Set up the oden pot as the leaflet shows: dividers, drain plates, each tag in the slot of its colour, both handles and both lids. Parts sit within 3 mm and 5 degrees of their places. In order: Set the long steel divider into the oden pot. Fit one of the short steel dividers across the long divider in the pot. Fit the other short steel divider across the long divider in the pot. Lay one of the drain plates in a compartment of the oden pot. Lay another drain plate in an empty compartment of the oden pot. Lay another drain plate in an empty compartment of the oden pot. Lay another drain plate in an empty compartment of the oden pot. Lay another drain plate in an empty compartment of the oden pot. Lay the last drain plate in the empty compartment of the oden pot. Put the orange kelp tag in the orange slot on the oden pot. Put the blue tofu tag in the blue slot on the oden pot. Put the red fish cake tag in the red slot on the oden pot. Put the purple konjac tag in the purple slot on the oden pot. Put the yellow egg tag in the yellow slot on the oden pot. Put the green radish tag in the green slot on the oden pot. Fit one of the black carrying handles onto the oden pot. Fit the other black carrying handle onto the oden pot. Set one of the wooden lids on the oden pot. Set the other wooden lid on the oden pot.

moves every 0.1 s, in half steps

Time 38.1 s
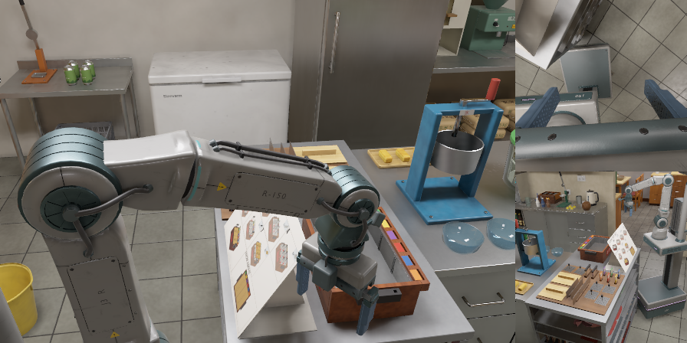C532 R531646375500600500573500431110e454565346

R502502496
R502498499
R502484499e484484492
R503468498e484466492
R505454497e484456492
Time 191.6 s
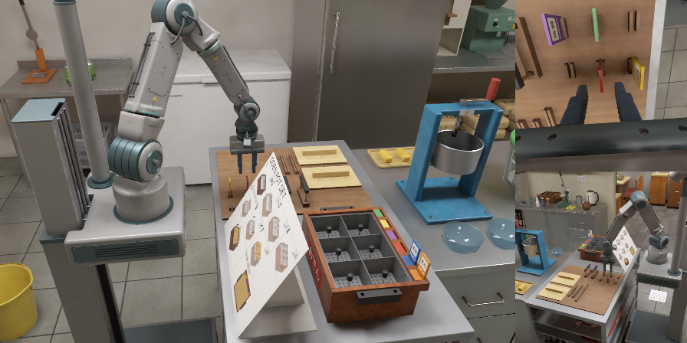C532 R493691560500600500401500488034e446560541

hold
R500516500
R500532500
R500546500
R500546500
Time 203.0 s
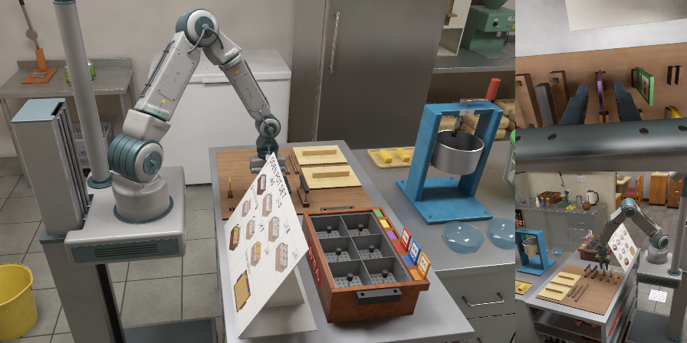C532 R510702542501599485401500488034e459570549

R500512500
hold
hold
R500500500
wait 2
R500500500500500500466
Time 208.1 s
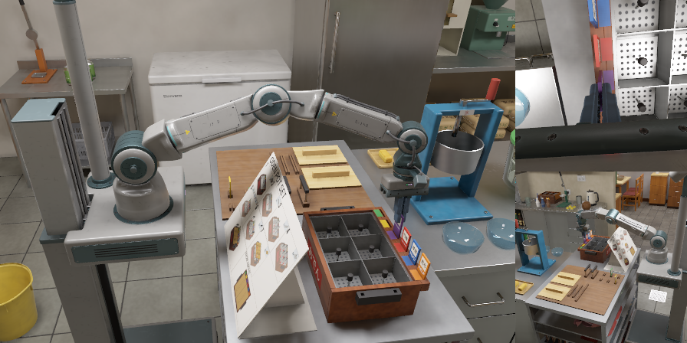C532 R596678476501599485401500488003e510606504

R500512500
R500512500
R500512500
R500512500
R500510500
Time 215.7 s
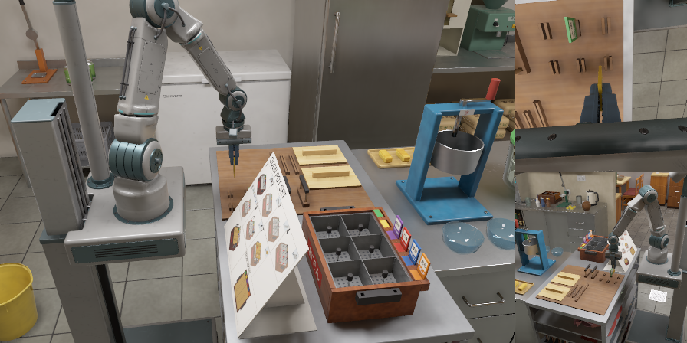C532 R484680558500600500401500487003e436552530

R574454494
R586470493e525510519
R598484490
R607494486
R612500475
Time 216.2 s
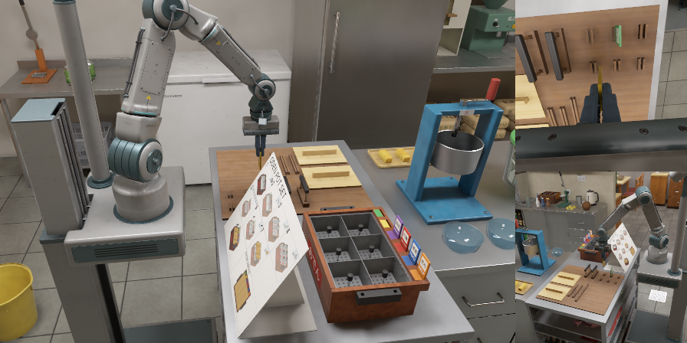C532 R507672555499600500401499487003e444555533

R611500466
R607500457
R602500448
R598500438
R595500433
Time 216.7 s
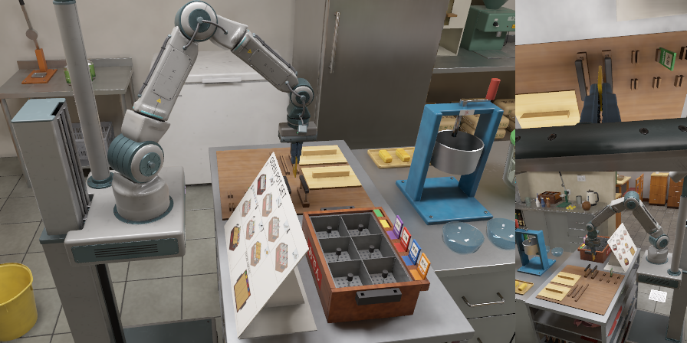C532 R534673543499600500401499487003e462563535

R593500430
R590500427500502497500
R588498423
R585498423
R585500423
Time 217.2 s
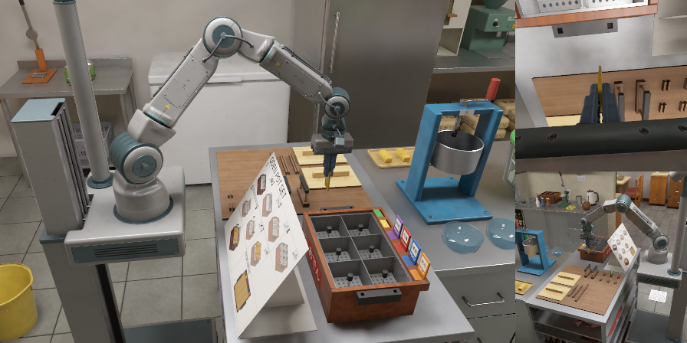C532 R557672523500600500401500488003e479572529

R585502423
R587500422
R587500422
R585502423
R582504425
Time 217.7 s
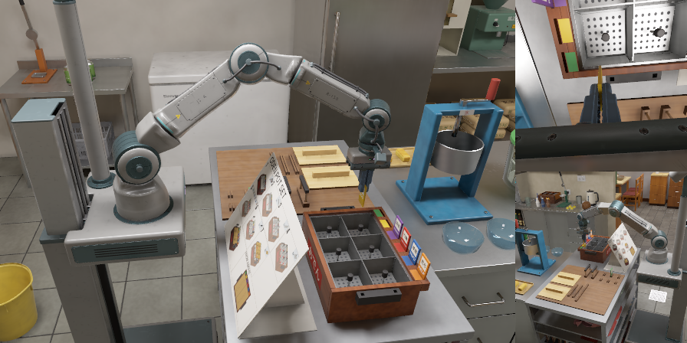C532 R579673503500600500401500488003e497586518

R575506433
R563508444
R544510459
R526512477
R513512491
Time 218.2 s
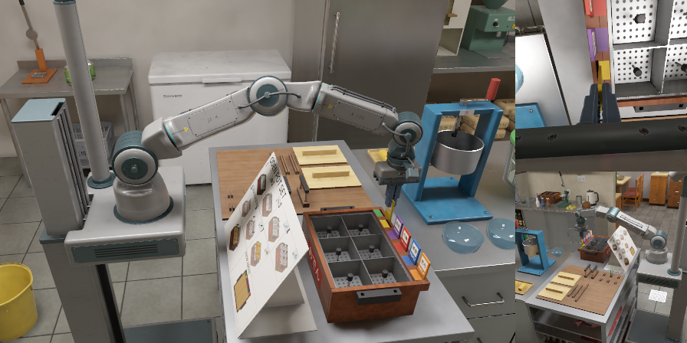C532 R593675490500600501401500488003e508602506

R506508498
R503502498
hold
hold
hold
R500502500
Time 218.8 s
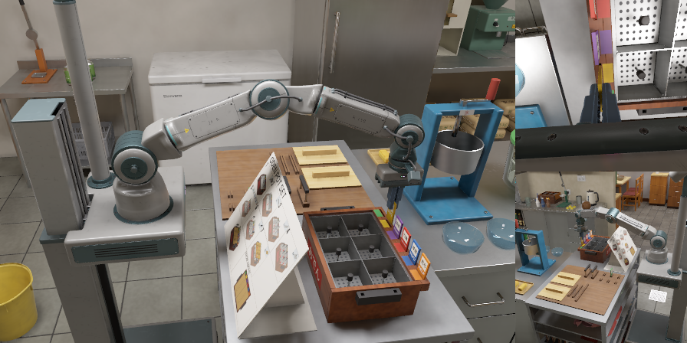C532 R594676489500600501401500488003e509603505

R500506500
R500510500498500501500
R500512500
R500512500
R500512500
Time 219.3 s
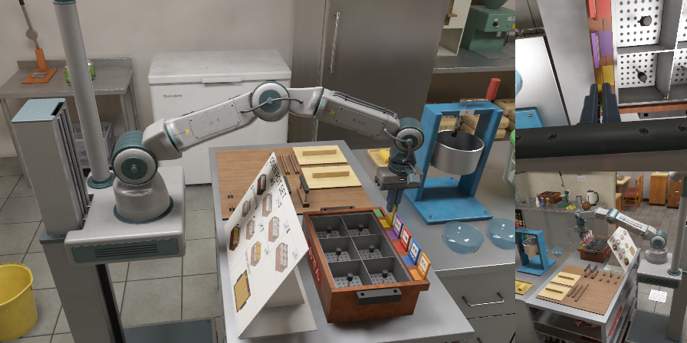C532 R594679489500600500401500488003e509605506

R500512500
R500512500
R500512500
R500512500
R500510500
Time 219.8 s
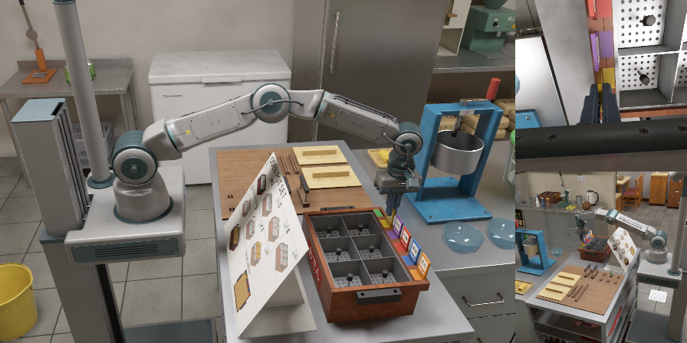C532 R594682489500600500401500488003e510606506

R500506500
hold
hold
hold
hold
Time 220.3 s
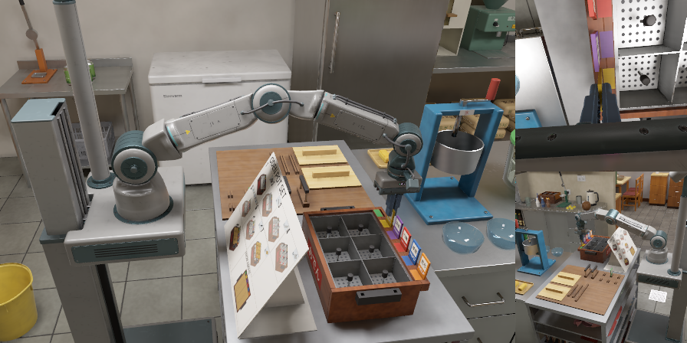C532 R594682489500600500401500488003e510606506

hold
R500504500500500500531
hold
hold
hold
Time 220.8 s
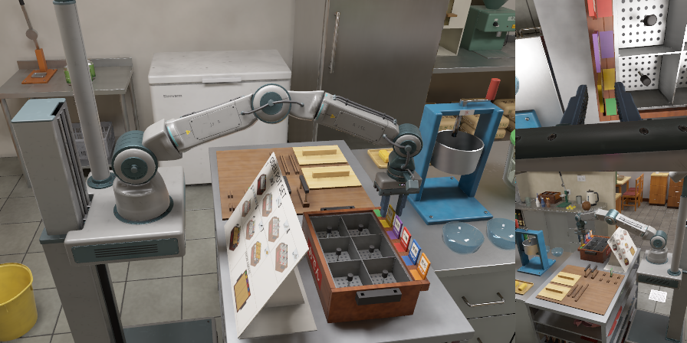C532 R594683489500600500401500488034e510606506

R499486498
R499466498
R495450503
R486442512
R468446527
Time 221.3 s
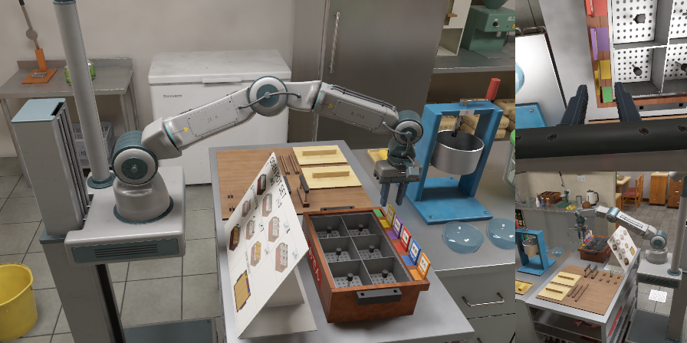C532 R593673491500600500401500488034e508601506

R446454548
R427468563
R419478572e433422562
R415488574e431432558
R414494575501500502500e431438551
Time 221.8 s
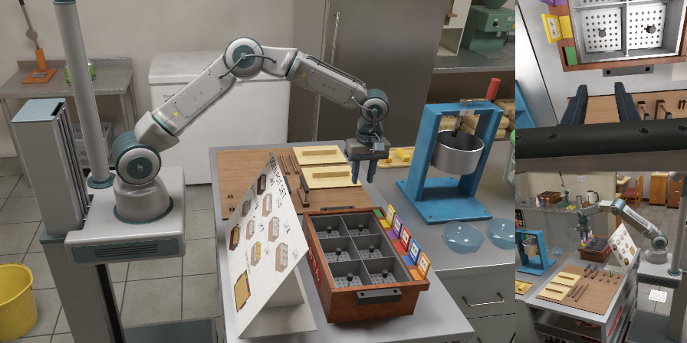C532 R576666506500600500401500488034e492581520

R414498575e431444541
R415498574
R412500574
R411500572
R409500569
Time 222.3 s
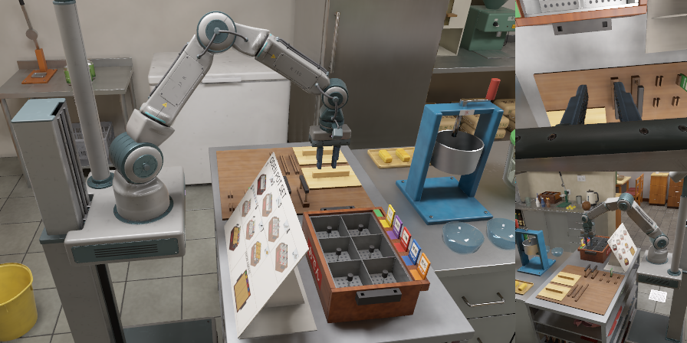C532 R551666528500600500401500488034e474568529

R406500564
R401500557
R398500550
R394500538
R394500526
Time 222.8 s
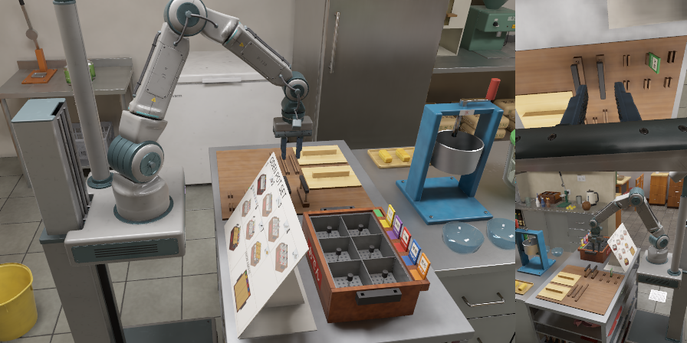C532 R525666541500600500401500488034e455557530

R396502512
R403508502
R413520495
R425536494
R439554497
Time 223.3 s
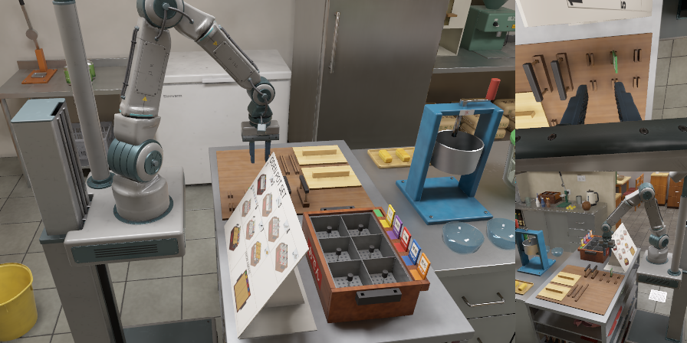C532 R502671541500600500401500488034e442551523

R453572499
R468580500
R483576500
R492562499
R497544500
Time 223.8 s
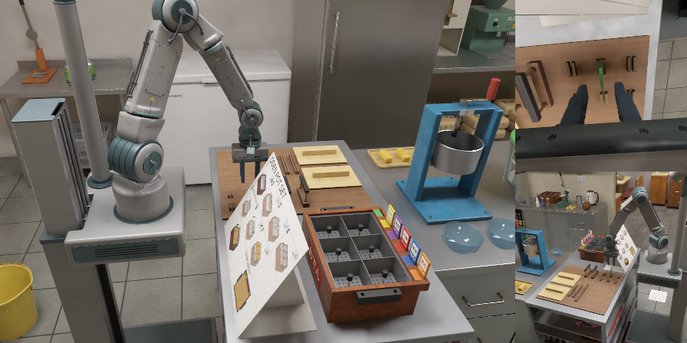C532 R495689541500600500401499488034e449556531

R500524500
R500510500
hold
hold
hold
R500514500
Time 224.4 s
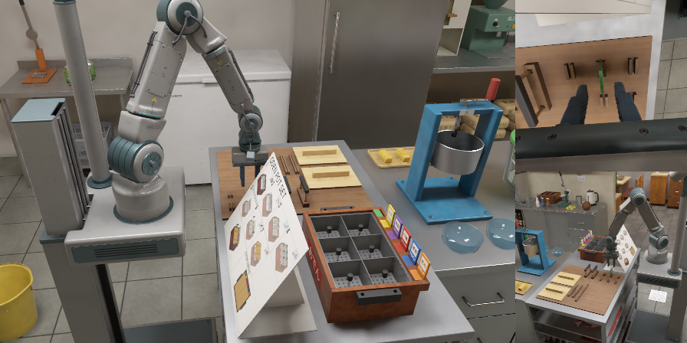C532 R495692541500600500401500488034e451557532

R498532501
R498544501
R500544500
R499534498
R500524500
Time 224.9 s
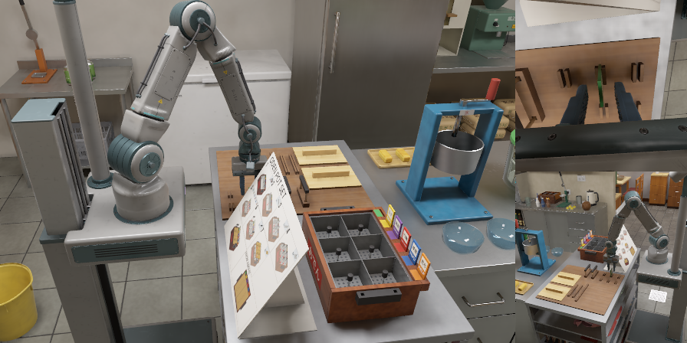C532 R495701541500600500401499488034e459562536

R500512500
hold
hold
hold
R500500500500500500466
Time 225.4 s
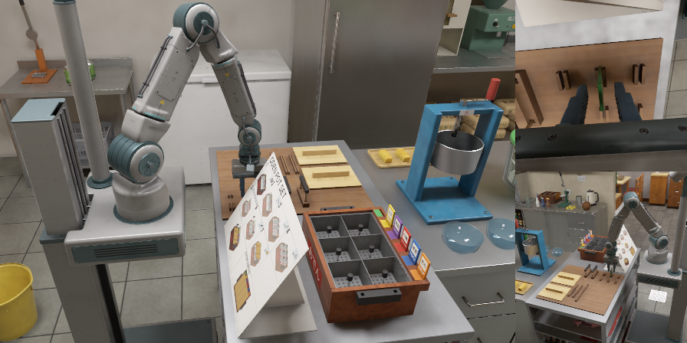C532 R495703541500600500401500488034e460563536

hold
hold
hold
R500490500
R500474500
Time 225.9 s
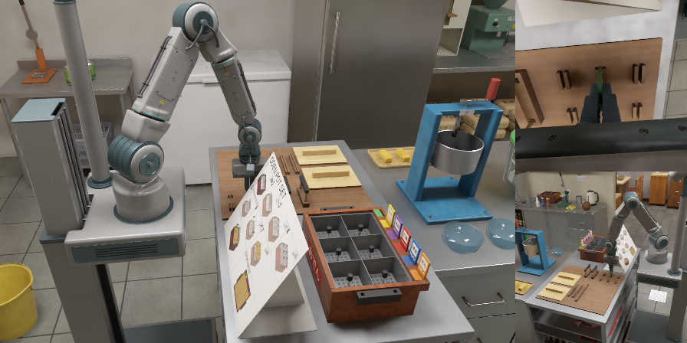C532 R495702541500600500401499488003e460563536

R500450500
R503426500
R513412501
R524410503
R538420505
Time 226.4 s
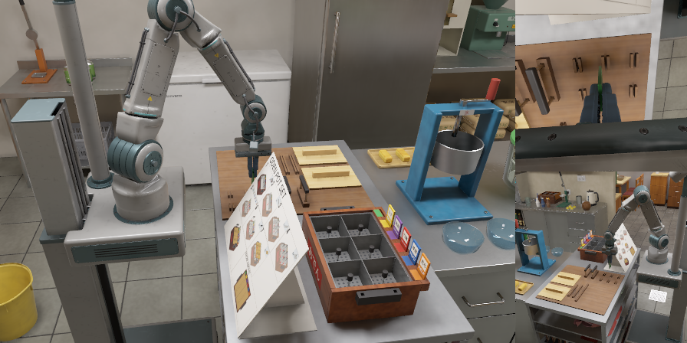C532 R499682542500600500401500488003e447554529

R550434509
R565452513
R582470516
R594486512e545530537
R603496504
